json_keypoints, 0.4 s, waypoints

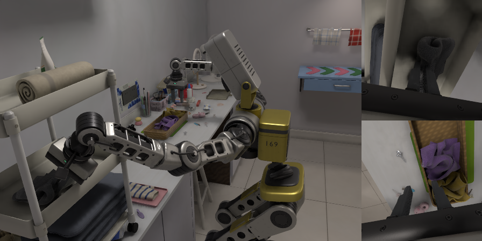R 496 -348 933, 0 0 -100, 100 -7 0, 40. L 405 700 1057, 61 3 -79, 79 4 61, 8. Base. Camera -159 1219 1492, 35 -86 -37, -93 -36 -6
{"right": {"points": [495.4, -348.0, 1052.6, 465.9, -346.2, 932.6, 525.6, -350.2, 932.7]}, "left": {"points": [331.7, 696.2, 1152.6, 415.8, 700.5, 1065.9, 393.6, 699.5, 1048.9]}, "base": [0.0, 0.0, 0.000]}

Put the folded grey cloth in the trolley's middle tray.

{"left": {"points": [330.3, 696.6, 1157.7, 411.1, 700.7, 1068.2, 391.2, 699.8, 1053.6]}}
